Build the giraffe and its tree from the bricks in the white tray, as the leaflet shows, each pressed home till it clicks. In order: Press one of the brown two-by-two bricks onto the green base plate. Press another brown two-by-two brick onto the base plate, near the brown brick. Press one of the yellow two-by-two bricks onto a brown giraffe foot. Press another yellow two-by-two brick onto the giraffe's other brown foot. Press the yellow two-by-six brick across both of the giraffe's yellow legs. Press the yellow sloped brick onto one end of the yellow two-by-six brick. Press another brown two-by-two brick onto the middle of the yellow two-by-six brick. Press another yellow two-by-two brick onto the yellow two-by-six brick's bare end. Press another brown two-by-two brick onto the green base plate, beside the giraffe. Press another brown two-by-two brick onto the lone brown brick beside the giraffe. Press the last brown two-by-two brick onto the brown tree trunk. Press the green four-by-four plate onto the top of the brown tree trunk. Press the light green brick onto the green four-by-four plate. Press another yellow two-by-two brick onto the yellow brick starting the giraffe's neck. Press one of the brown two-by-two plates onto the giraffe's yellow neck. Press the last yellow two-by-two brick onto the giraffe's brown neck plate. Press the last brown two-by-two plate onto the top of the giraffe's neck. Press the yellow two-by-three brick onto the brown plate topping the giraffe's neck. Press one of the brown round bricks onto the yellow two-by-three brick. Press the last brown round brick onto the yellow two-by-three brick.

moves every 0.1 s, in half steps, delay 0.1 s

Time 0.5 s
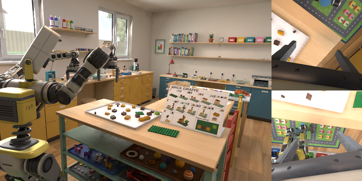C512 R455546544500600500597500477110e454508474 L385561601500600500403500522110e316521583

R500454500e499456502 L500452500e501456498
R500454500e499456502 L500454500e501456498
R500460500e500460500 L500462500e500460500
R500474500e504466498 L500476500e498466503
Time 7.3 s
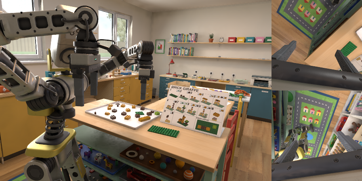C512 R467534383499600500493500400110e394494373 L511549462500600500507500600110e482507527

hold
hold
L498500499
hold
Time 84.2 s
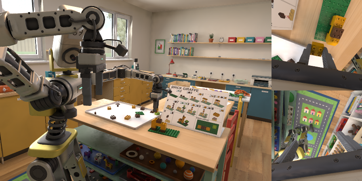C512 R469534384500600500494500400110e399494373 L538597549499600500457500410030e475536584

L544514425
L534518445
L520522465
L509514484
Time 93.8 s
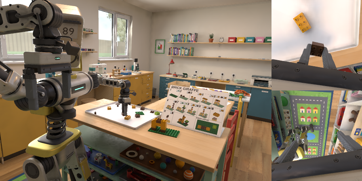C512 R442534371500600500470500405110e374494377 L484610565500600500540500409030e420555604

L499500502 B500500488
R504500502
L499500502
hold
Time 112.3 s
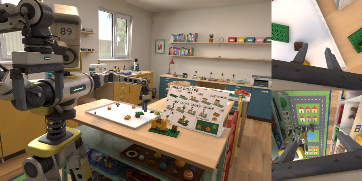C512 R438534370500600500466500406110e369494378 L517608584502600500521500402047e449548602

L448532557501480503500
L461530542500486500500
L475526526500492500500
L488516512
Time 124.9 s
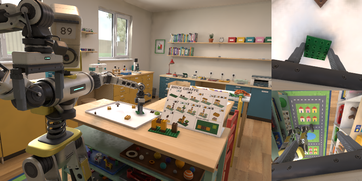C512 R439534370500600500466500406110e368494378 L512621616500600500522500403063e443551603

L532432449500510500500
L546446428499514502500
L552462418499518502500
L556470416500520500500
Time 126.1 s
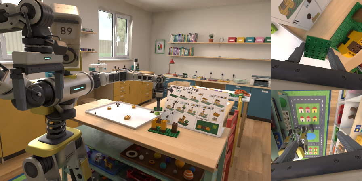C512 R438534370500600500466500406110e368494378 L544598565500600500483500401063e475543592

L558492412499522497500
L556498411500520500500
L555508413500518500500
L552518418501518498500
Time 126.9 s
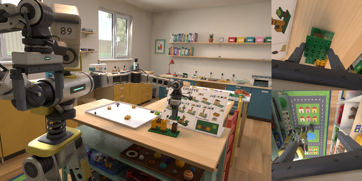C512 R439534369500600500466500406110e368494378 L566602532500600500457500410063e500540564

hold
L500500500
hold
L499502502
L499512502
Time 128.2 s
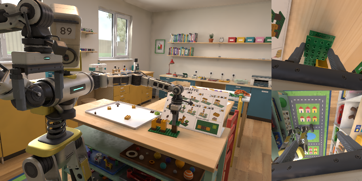C512 R438534369500600500466500406110e368494378 L566609531501600500457500410063e502544561

L500522500
hold
hold
L500510500
L500504500
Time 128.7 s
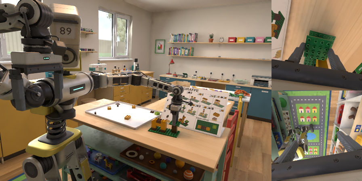C512 R438534369500600500466500406110e368494378 L566610531501600500457500410063e502544561

L500502500
hold
hold
L500502500500502500514
hold
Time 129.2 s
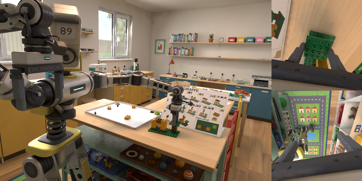C512 R438534370500600500466500406110e368494378 L566610531500600500457500410063e502544561

hold
hold
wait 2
L500474500
L496450505500496500497
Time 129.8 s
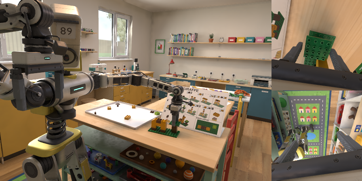C512 R438534370500600500466500406110e368494378 L566610531500600500456500410077e502544561

L474440523502478501500
L451448546501460503497
L435470561501446503500
L427496568500434504496
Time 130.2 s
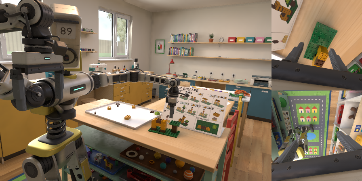C512 R438534369500600500466500406110e368494378 L559598537500600500476500403071e497540569

L425510569499430506500
L425514569499430506496
L424514571500432504500
L426516572498432504497
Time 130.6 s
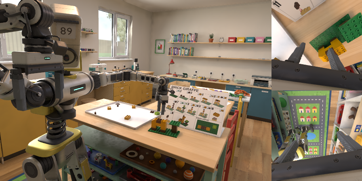C512 R438534370500600500466500406110e368494378 L543600553497600499528500404063e483541585

L430516572498430504500
L435516576498430505496
L443518582496432505500
L454520587497432503496
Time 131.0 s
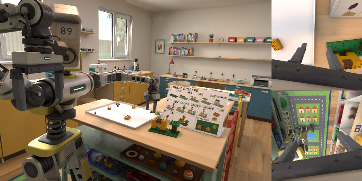C512 R438534369500600500466500406110e368494378 L527603569496600495573500432056e465545597

Re500500500 L476520592497430503500e449516516
L499518594497430503496
L527518589497432501500
L550518584497432501500
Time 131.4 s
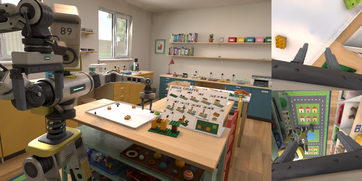C512 R438534370500600500466500406110e368494378 L524608589498599490598500479048e453548601

L567516574497432501500
L577514568498432499500
L575516563498436499500
L567520555499444497500
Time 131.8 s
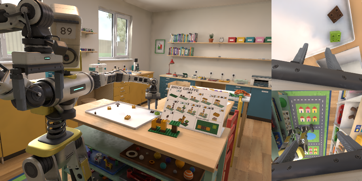C512 R438534370500600500466500406110e368494378 L539611606503599488595501530048e465546597

L552522539499460497500
L533522524501476498500
L517516512
L505506502501498498500
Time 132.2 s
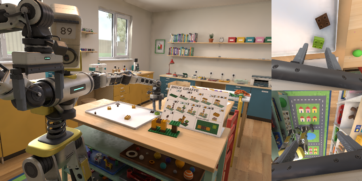C512 R439534370500600500466500406110e368494378 L548616614507599488584500555048e481548587

hold
hold
L502512501500500500500
L501522503
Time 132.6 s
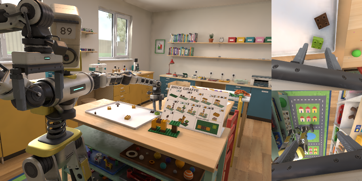C512 R438534370500600500466500406110e368494378 L548616614508599488584500555048e481548587

L500528500
L500528500
L500522500500498500500
L501516498
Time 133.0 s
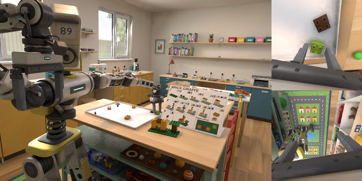C512 R438534370500600500466500406110e368494378 L548622614508599488583500555048e483550585

L500508500
hold
hold
L500500500500500500460
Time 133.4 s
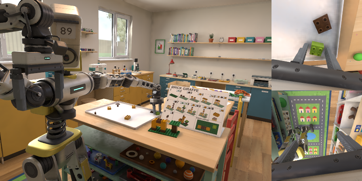C512 R438534370500600500466500406110e368494378 L548623614508599488583500556048e484552585

L500500500500500500460
L500500500500500500466
hold
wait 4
L498474499
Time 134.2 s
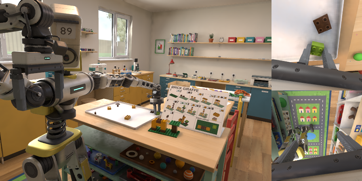C512 R438534370500600500466500406110e368494378 L548623614508599488583500556030e484552585

L495448496500504500500
L480440482500516500500
L465446466500530500500
L449454453500544500500
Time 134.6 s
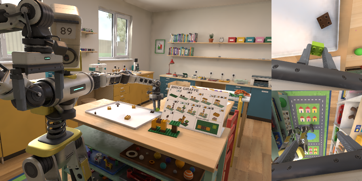C512 R438534369500600500466500406110e368494378 L545613611507599488587500549030e478547590

L437462441499558502500
L429472433499568502500
L428478427499570502500
L438480419499570502500e455516512
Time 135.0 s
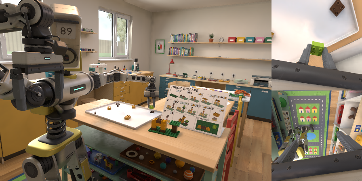C512 R438534370500600500466500406110e368494378 L531605598501599487600499506030e461546599

L457480410497570501500e480510504
L484484405498572504500e515496496
L509486403498572504500
L530490406499570502500
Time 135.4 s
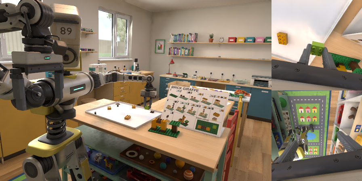C512 R438534370500600500466500406110e368494378 L524601579494599488589500454030e456548600

L547490411500570500500
L557492418498570499500
L565494424497570501500e587470443
L569494430500568500500
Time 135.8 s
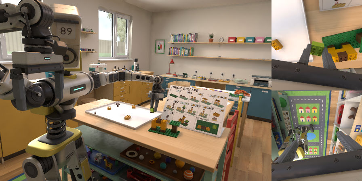C512 R438534370500600500466500406110e368494378 L535599560488599492552500415030e473543593

L573492432501568498500
L571496431500570500500
L573496432500570500500
L572498434499566497500
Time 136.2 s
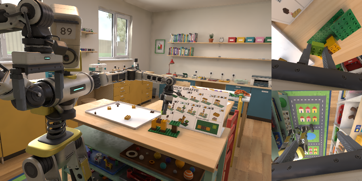C512 R438534370500600500466500406110e368494378 L551598545485599500502500400030e491538577

L568502438499562497500
L555508452501550498500
L539516467500534500500
L522516481498518499500
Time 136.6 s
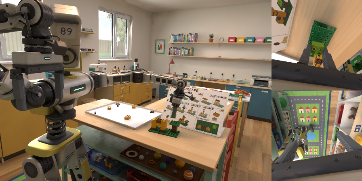C512 R438534369500600500466500406110e368494378 L564599532487599506461500408030e504539556

L508508493
L503500499501500498500
hold
hold
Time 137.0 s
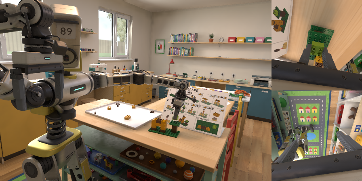C512 R438534370500600500466500406110e368494378 L566600531487599506456500410030e505540552

L501512503
L501524503
L499524502
L500516500
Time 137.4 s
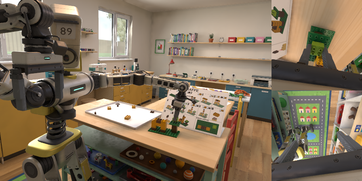C512 R438534370500600500466500406110e368494378 L566604531487599506456500410030e506541551

L500510500
L500510500
L500512500
L500514500
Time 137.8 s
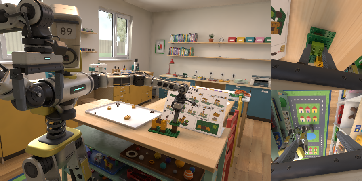C512 R438534370500600500466500406110e368494378 L566606531487599506457500410030e506543551

L500518500
L499522502
hold
hold
L500510500
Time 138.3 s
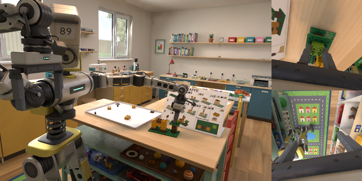C512 R438534369500600500466500406110e368494378 L566607531488599506457500410030e506543551

L500504500
L500502500
hold
hold
L500502500500500500514
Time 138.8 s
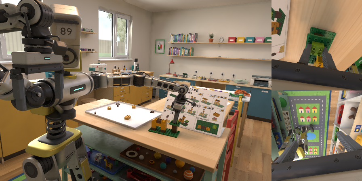C512 R438534370500600500466500406110e368494378 L566607531488599506457500410030e506543551

hold
hold
hold
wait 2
L500474500
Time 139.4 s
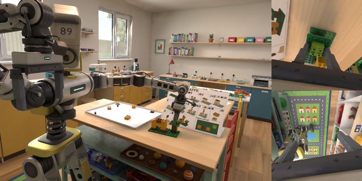C512 R438534370500600500466500406110e368494378 L566607531487599506457500410044e506543551

L498446504500498500500
L491428516500494500500
L482424529500488500500
L473442549498478499500
